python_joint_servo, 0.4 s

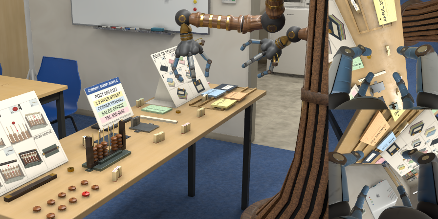R joints -13 -37 8 122 7 -30 -6, 482 -228 203, 80 11 -58, 57 14 81, 149, tips 0 -84 178, 84 0 179, 0 84 179, -84 0 179. L joints -69 36 95 100 -38 -105 13, 536 189 189, -16 -6 -98, -70 -70 16, 104, tips 0 65 179, 58 0 178, 0 -58 178, -58 0 178. Torso joints 612. Base. Camera -1059 2062 772, 66 -69 -29, -73 -69 -1
right.servo_j([-0.235, -0.654, 0.139, 2.124, 0.119, -0.528, -0.101])
right.gripper.move(0.149)
right.move_thumb(0.000, -0.084, 0.178)
right.move_index(0.084, 0.000, 0.179)
right.move_middle(0.000, 0.084, 0.179)
right.move_ring(-0.084, 0.000, 0.179)
left.servo_j([-1.199, 0.633, 1.664, 1.745, -0.662, -1.827, 0.224])
left.gripper.move(0.104)
left.move_thumb(0.000, 0.065, 0.179)
left.move_index(0.058, 0.000, 0.178)
left.move_middle(0.000, -0.058, 0.178)
left.move_ring(-0.058, 0.000, 0.178)
torso.move(0.612)
base.move(0.000, 0.000, 0.000)

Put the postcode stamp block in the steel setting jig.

right.servo_j([-0.230, -0.654, 0.136, 2.124, 0.114, -0.530, -0.099])
right.move_index(0.085, 0.000, 0.179)
right.move_middle(0.000, 0.085, 0.179)
left.servo_j([-1.155, 0.634, 1.484, 1.548, -0.610, -1.882, -0.075])
left.gripper.move(0.106)
left.move_thumb(0.000, 0.063, 0.179)
left.move_index(0.063, 0.000, 0.179)
left.move_middle(0.000, -0.063, 0.179)
left.move_ring(-0.063, 0.000, 0.179)
